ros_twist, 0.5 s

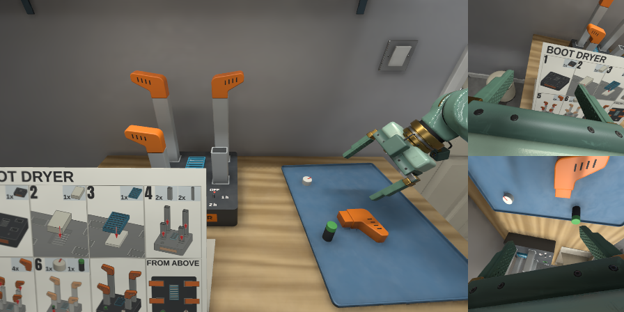R 525 -387 168, 26 49 -83, -95 -3 -31, 110. L 427 410 289, 82 -23 -53, -27 -96 0, 106. Base. Head -10 34. Camera 186 -16 493, 81 -15 -56, -18 -98 0

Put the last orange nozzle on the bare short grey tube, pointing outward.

right_twist: {linear: {x: -0.082, y: -0.131, z: -0.131}, angular: {x: 0.23, y: 0.57, z: -0.28}}
right_gripper: {position: 0.110}
left_twist: {linear: {x: 0.000, y: 0.000, z: 0.000}, angular: {x: 0.00, y: 0.00, z: 0.00}}
left_gripper: {position: 0.106}
cmd_vel: {linear: {x: 0.000, y: 0.000}, angular: {z: 0.000}}
head: {pan: 0.00, tilt: 0.00}
